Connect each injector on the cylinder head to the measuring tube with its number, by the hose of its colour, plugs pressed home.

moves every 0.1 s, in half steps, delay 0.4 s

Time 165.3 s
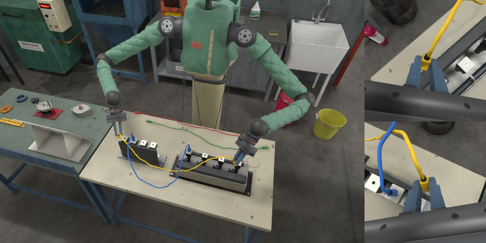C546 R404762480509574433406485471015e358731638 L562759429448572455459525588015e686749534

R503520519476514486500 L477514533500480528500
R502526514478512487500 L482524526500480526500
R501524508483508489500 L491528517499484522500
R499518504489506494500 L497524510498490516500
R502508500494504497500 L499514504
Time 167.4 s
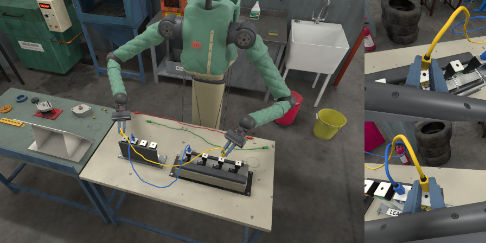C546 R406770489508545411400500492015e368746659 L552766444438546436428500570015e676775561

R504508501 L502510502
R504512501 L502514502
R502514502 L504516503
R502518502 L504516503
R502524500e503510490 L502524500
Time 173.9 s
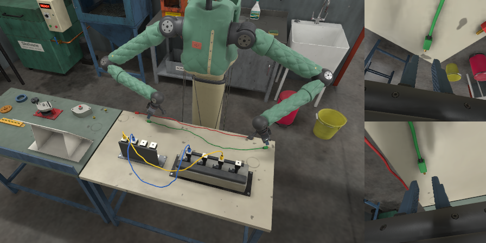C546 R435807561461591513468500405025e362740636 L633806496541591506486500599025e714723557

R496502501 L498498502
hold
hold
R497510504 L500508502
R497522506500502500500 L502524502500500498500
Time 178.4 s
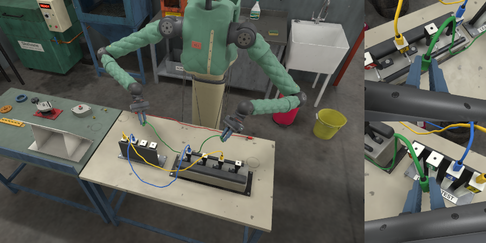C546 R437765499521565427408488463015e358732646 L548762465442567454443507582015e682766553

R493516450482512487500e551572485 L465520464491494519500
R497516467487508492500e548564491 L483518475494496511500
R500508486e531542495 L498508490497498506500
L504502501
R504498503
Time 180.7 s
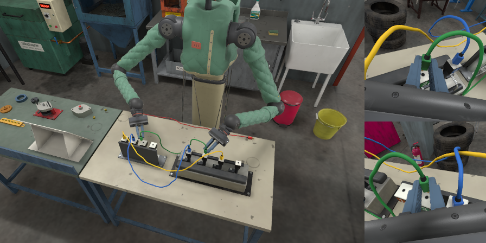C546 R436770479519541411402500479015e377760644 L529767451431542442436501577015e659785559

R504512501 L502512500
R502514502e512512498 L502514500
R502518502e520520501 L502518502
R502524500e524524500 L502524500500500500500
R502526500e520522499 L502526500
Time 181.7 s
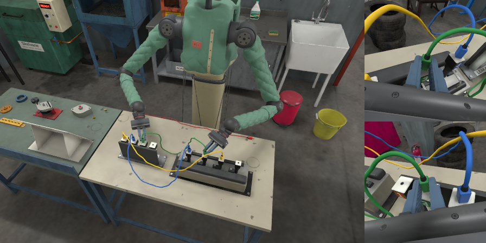C546 R437776480519538409402499479015e387771648 L528773452430539441436501577015e659787563

R504496499 L500496500
R504492501 L500492500
R504492501
hold
hold
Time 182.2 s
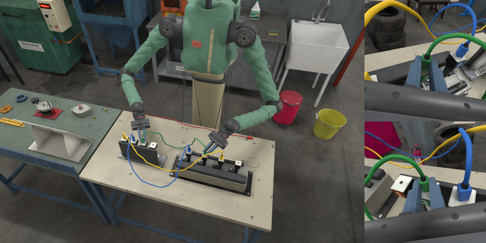C546 R437777480519538410402500479015e387771647 L528773452430540441436501577015e658787562

hold
hold
hold
hold
hold
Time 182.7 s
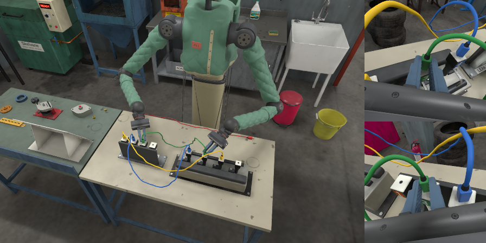C546 R437777479519541411402500479015e386770647 L528773452431543442436501577015e659787561

hold
R504506501 L502504502
R504516501 L502516502
R504520501 L502518500
R504518501
R504510501 L502508500
R504500501506498501510e486490488 L502500500505500497510
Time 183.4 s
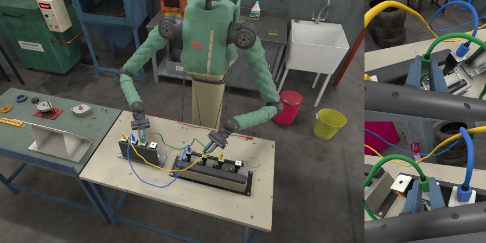C546 R437777480519539410402500480015e387771648 L528773452430540441436501577015e658787563

R504498501e488490488 L502498500
Re493496491
hold
R503494507 L503494507500500498500
R500492516503498505500 L514488512501502494500
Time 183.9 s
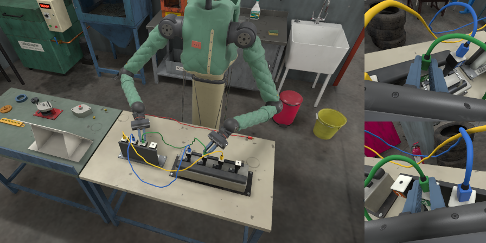C546 R437777479519540410402500479023e386771647 L528773452430541441436500577020e658787562

R498490528509494509500 L528484518501506490500
R493488545514490514500e441434505 L548480529505510482500e565446471
R491486561517486519500 L563478540506512477500e584428468
R488488569521484521500 L568480545506514473500
R485492575523482522500 L570486549506516471500
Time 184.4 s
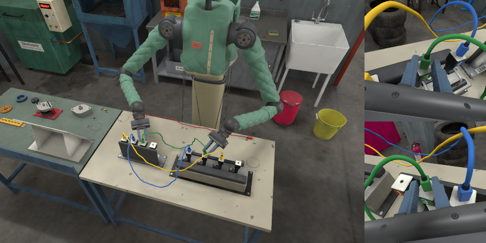C546 R437776482520544412403498477025e383767648 L531772453431545443437503578025e662784561

R481494576523482522500 L570494549506516471500
R478500578523482522500 L568500547507514469500
R476502581523482522500 L566504546507514469500
R478504582523482522500 L564508548507516469500
R476506581523484522500 L564512548507516469500
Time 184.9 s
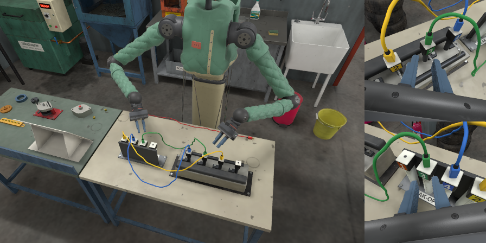C546 R433774501521563426409485461025e364740654 L549768465439564455450513586025e686763555

R473508583523484522500 L564514548507516469500
R473510583523482522500 L562518546506516471500
R471510585523482522500 L562520546506516471500
R471512585523482522500 L560522545507514469500
R469516584523482524500 L560524547507514469500
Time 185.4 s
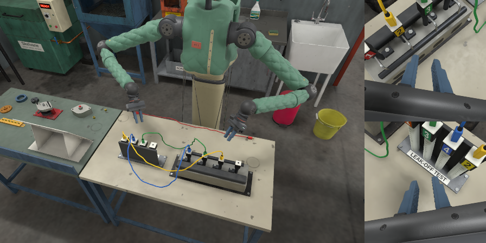C546 R426776523517581444421477443025e353714661 L566771478455583466468520593025e702742553

R472518581523484522500 L558524545506514471500
R474518581523484522500 L558528545507514469500
R474520579523484524500 L558528547507516469500
R476524577523484522500 L556528547506516471500
R479526576523482522500 L556532547507514469500
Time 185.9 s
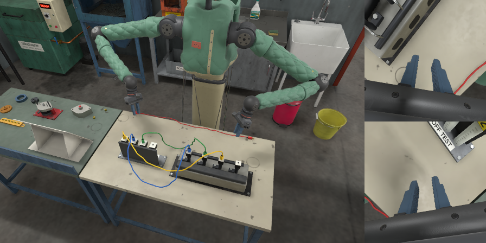C546 R418780543507593463435476428025e349693666 L581776489474593476485521597025e711726553

R483528572523482524500 L554534545507514469500
R486532569523484524500 L550536544507514469500
R489534563523484522500 L546538545506514471500
R491540561523482522500 L544544545506516471500
R496544556523482524500 L542548545507516469500
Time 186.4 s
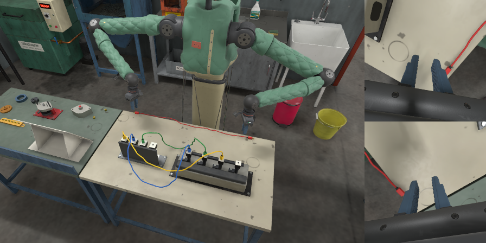C546 R411787564491598483453481414025e349685669 L596785502500599483505517599025e714719554

R501546549523484522500 L534552542504514470500
R506550543521486521500 L528554541504512472500
R506540529516490517500 L518544531505510479500
R508528517511492510500 L509530520504506486500
R505512507505496505500 L505516509501502494500
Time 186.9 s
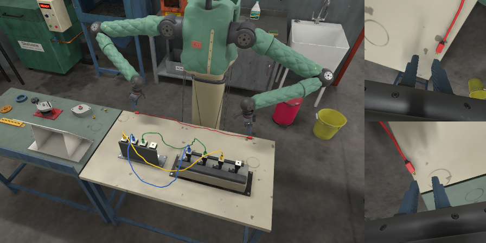C546 R409798580471596501471492405025e351698669 L608798513526596487523507597025e712725555

hold
R502498502
hold
hold
hold
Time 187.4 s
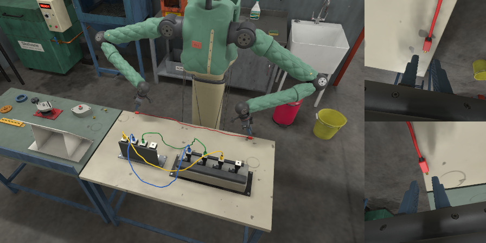C546 R410807586461592509479500402025e353709668 L611807519538592488529500596025e710731556

R500508502500496502500 L502508502
R500522502500492502500 L504522503
R498538502500488500500 L506538501500498500500
R494548501498488500500 L508548499
R493544503498492500500 L508544499500498498500
R496532501500496500500 L506532501
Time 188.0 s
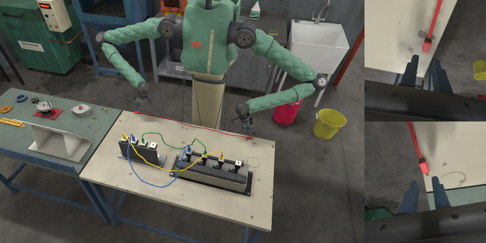C546 R409809586460591508482500402025e354711669 L611809519538592488529500596025e709732557

R498522502 L504522501
R500516502 L504516501
R500506502
L502500502
hold
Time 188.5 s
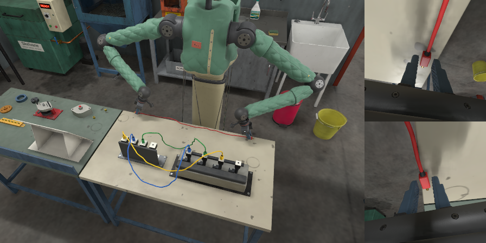C546 R408820586460591505488500401025e356716669 L613820519539591489528500596025e708736558

R502498502500500500475 L502498502500500502475
hold
L500498500500500500500
hold
R502494500 L500496500
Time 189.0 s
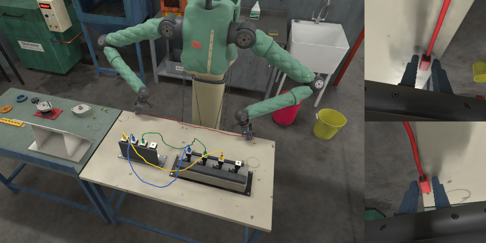C546 R408821586460591505488500401024e356716669 L613821519539591489528500596025e708736558

R503480492494502497500 L500486500497498504500
R503462482491506491500 L497472495497494510500
R506438471486510484500 L494452489495490518500
R510422461481512479500 L492438483493488521500
R511416453479514477500 L487432478492486525500
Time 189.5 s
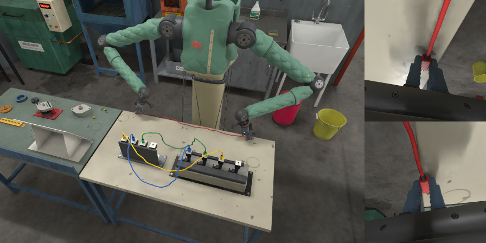C546 R408820585461592504488499401015e355715669 L613820518538592488527501596015e708735558

R514414449480516475500 L485428476492484527500
R516416446480516475500 L486430472492484527500
R519420444480516475500 L484432469492486527500
R519426442479516477500 L482436469492486525500
R521426438477516476500 L481436465492484527500
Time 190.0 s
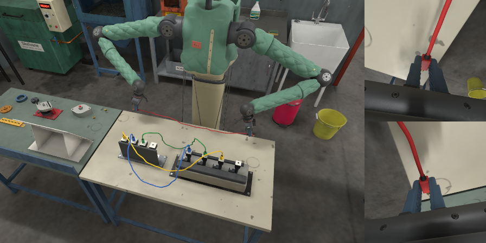C546 R410800574479597492474486404015e350696669 L610804513520597486514511598015e715720557

R526432437478514474500 L480440461492484527500
R526434433478514474500 L478440458492486527500
R529438429478516474500 L477444454490486527500
R531444428479516477500 L477448452490484527500
R536448424479516477500 L475450450492484527500
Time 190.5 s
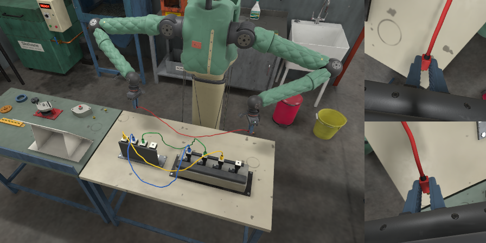C546 R416780557499597474456477413015e349683668 L604787503498598480496520598015e720701555

R540450419478516474500 L474452446492486529500
R543456417478516474500e507584467 L472458441490486527500
R543462413477516476500 L471460439490484527500
R546468412477514476500 L471464437492484527500
R548470410477514476500 L470466433492486527500e490560500
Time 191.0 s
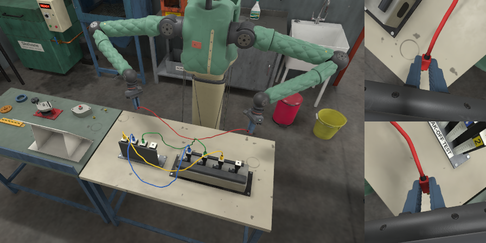C546 R425765536515588455437473427015e349694665 L597773489477593471476524594015e722690554

R548472412479516477500 L468472430490486527500
R548472412477516476500 L468474428490484527500
R543472413477516476500 L470476433490484527500
R539474415477516476500 L469478435490484527500
R537476419478516474500 L471482437490484527500
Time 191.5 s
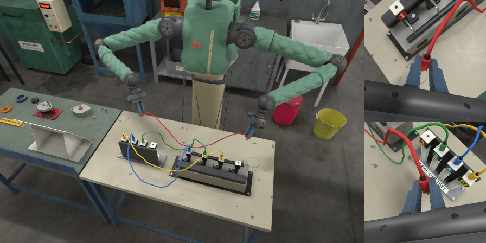C546 R438757511526572436422477442015e355723652 L589764470460582459457523587015e720701553

R532478424479516477500 L472486441492484527500
R523482429479516477500 L474490446492484527500
R514492435477516476500e570586466 L477496450490486527500
R504520448479516477500 L478500456490486527500
R499546464481514479500 L481506463490484525500e454588513
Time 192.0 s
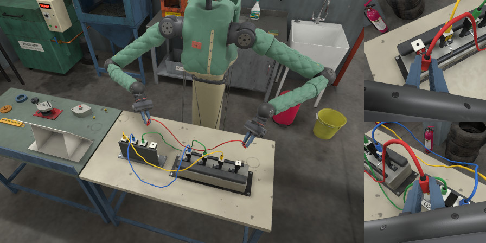C546 R449750487529551419410486459015e370752637 L581759451448567446439516578015e713723553

R498570484486510486500 L484514471490484525500
R500578500493506493500 L489518478492486523500
R499562508496502497500e541536522 L494518489493490517500
R499542508e540532514 L496516497496492512500
R499522506 L498508502
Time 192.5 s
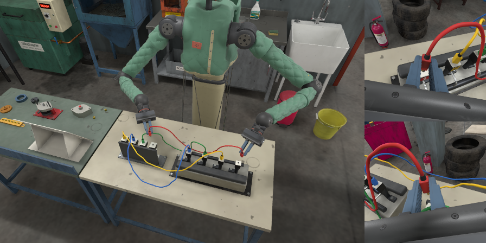C546 R451759473527531409404499472015e389774636 L575761438443548434426505567015e702745558

hold
R496500501
hold
hold
hold
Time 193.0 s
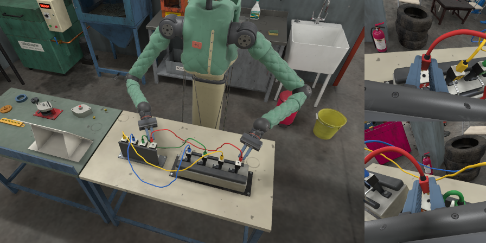C546 R451769474526529408404499473015e397780641 L575765437443540429422500563015e696756563

hold
L497494506
hold
hold
hold
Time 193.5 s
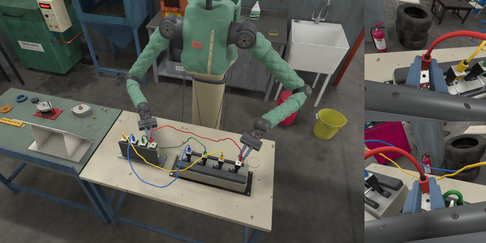C546 R451769474526529408404499473015e397780641 L575765437443541429422500563015e696756563

hold
hold
L497496504
hold
hold
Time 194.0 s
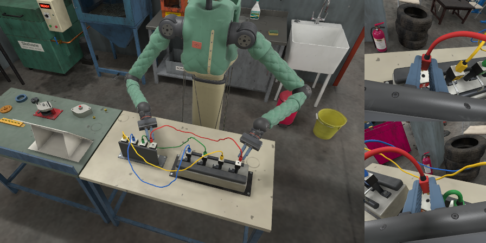C546 R451769474526529408404499473015e397780641 L575765437443541429422500563015e696756563

R499502504 L497500504
R501506504 L495504505
R503512505 L495510507
R505516507 L493514509
R503514505 L495512507
R499512504e520516499 L497510504
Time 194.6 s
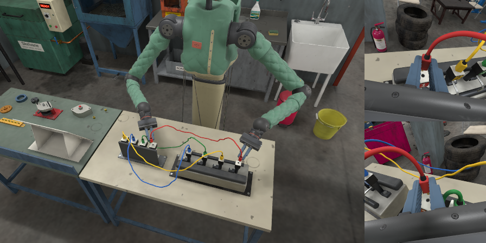C546 R452770474526529408404499473015e397780642 L574766437443541429422500563015e696757564

R498510502e526520500 L500510502
R500512502e522516499 L500510502
R499514504 L497512504
R499516504 L497516504
R497522504 L497522504
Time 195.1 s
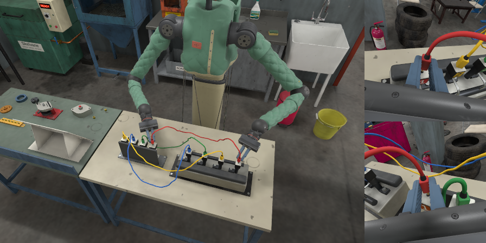C546 R452774475526529408404499473015e402784643 L573770438443541429422500563015e694759565

R498526502 L498526502
R498532502 L498532502
R498538502 L498538502
R498536502 L498534502
R498532502 L496532501e503496490
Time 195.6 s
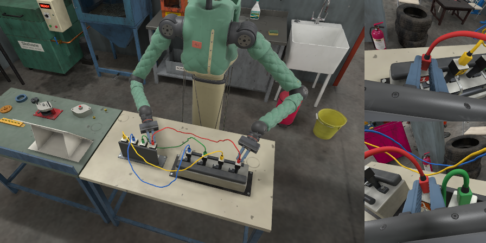C546 R452776475526526407404499473015e405785645 L574772438442538428422500563015e693761567

R498518502 L496516501
R500500502 L498498502
R500494502 L498492502
R499492504
R497492504
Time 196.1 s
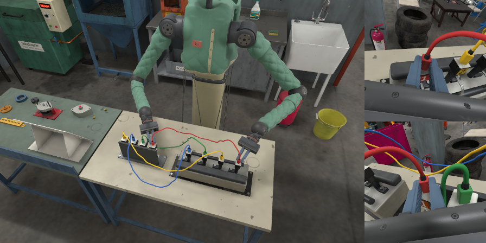C546 R452777475526525407404499473015e405785645 L574773438442537428422500563015e693761567

L497492504
hold
hold
hold
R497506504 L497506504
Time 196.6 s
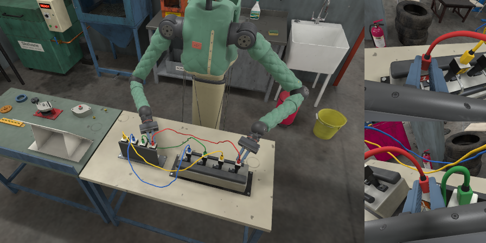C546 R452777474526530408404500472015e404785644 L573773438443541429422500563015e694760566

R497518504 L497516504
R497520504 L497520504
R497518504 L498518502
R498510502e493498493 L498510502
R500500502506500501510e493498493 L498500502505500497510
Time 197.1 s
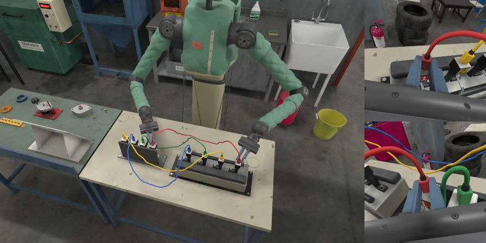C546 R452777475526527407404499473015e405785645 L573773438442539428422500563015e693761567

Re495500493 L498498502
R497498504
hold
R499496508 L500494510
R495494518 L506490517
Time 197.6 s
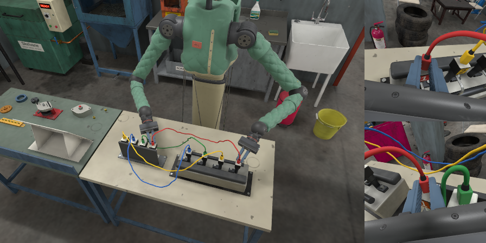C546 R452778474526529408404500473024e404785644 L573773438443540428422500563025e693761567

R489486531 L515482524502500498500
R484472552506500503500 L529466537505500497500e539454508
R482460568512500504500 L539454548505500495500e555434512
R479446572516500504500 L542444557509500493500
R481440572519500505500e443452518 L542436557512502490500
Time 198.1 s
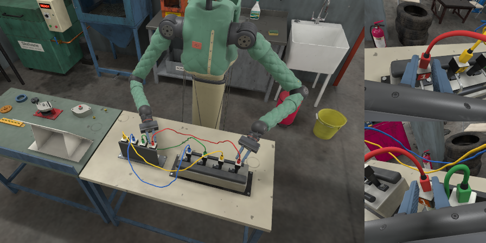C546 R451775479526530408404500473025e403784647 L576771441443541429422500563025e696759568

R480432566523500506500e433442502 L541430553514502488500
R483430562527500506500e429436487 L539430548516500486500
R483428558531500509500 L538428546518500485500
R483426556533500509530 L536424546521500483530
R484426552531500509500 L532426545521500483500
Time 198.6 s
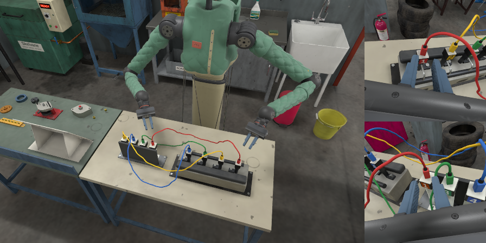C546 R446761496524545414404500473025e389772656 L587756454446551433422500563025e713735571

R485432546529500508540 L530430541518500485540
R489446535523500506540 L524444532514500488540
R494464523516500502528 L515464522509500493534
R496482512 L508480511505500497500
L503490505502500498500
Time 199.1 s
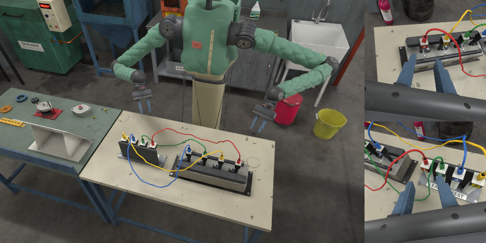C546 R442742510519569430404500473061e371753647 L596737466455570445422500563054e723708570

R499498504 L500496502
hold
hold
hold
R497500504
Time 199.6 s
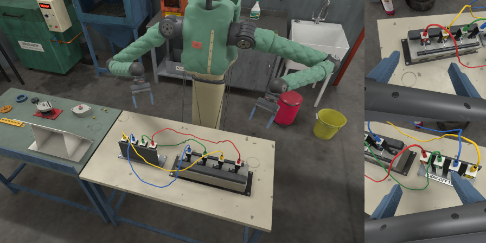C546 R442737513518574435404500473089e368749644 L598733469458574448423500563088e724706570

R495500505
hold
hold
hold
R513500492502498500496
R530504478504494503487
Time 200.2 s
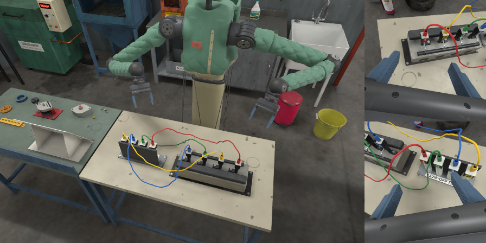C546 R441738513518574435404500473089e368749645 L598733469458574448422500563088e724706570

R548510463506490503500
R562514451508488503491
R571516444508488503500
R575516443508488503491
R575516445507486505500
R573516446507486505492
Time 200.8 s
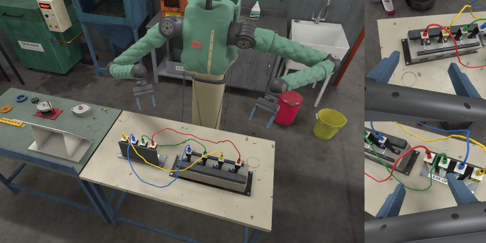C546 R451740505521577440406500467067e373755627 L598733468458574448422500563088e724706569

R573520444508488503500
R573522442508488503491
R573522442508486503500
R573524444506486503492
R571526444506488503500e564512421
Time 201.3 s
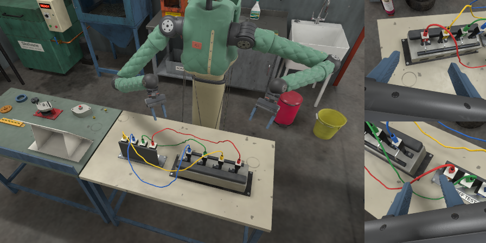C546 R470745490524582448410499457050e386763598 L598733468458574448422500563088e724706570

R567528445508490503494
R564534449506490503500
R555538456504490503500
R537534469504494501500
R519526483
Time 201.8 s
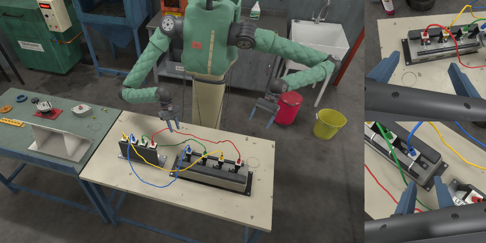C546 R491753473527586457416499446027e402766575 L598733468458574448422500563088e724706570

R505512495
R500500502498498500500
hold
hold
R502508498
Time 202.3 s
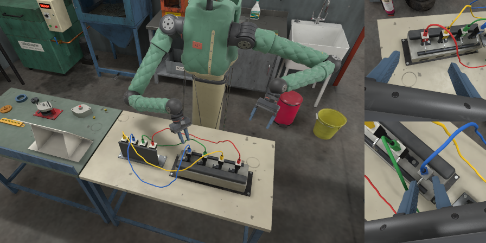C546 R502762463528589463419500441027e410767569 L598733468458574448422500563088e724706570

R507520493
R510532487
R510538485
R510534487e523514497
R505526491
